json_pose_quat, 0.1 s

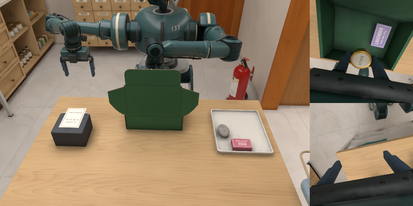R 311 -366 127, 0 0 -100, 0 100 0, 110. L 426 -21 104, 0 0 -100, -2 -100 0, 50. Base. Camera 1289 39 742, -78 -6 -62, -6 100 -2
{"right": {"position": [0.311, -0.366, 0.127], "rotation": [0.000, 0.000, 1.000, 0.000], "gripper": 0.110}, "left": {"position": [0.426, -0.021, 0.104], "rotation": [0.000, -1.000, 0.008, -0.002], "gripper": 0.050}, "base": [0.000, 0.000, 0.000]}

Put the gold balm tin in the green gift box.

{"right": {"position": [0.311, -0.366, 0.128]}, "left": {"position": [0.426, -0.020, 0.072], "rotation": [0.001, -1.000, 0.008, -0.002], "gripper": 0.041}}
